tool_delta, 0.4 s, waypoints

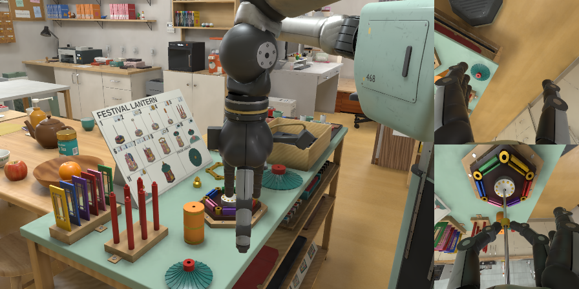R 46 356 885, -20 87 -45, 91 0 -41, 12, tips 0 -18 144, 23 85 141, 0 12 147, -23 85 141. L 43 274 473, 1 100 -1, -6 0 -100, 126, tips 0 76 145, 23 -74 147, 0 -74 147, -23 -74 147. Base. Camera 1310, 0 33 94, 100 -1 0

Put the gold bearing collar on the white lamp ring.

R506500509500500500488t500502499i500502498m500495498r500503499 L500500500 B500500500
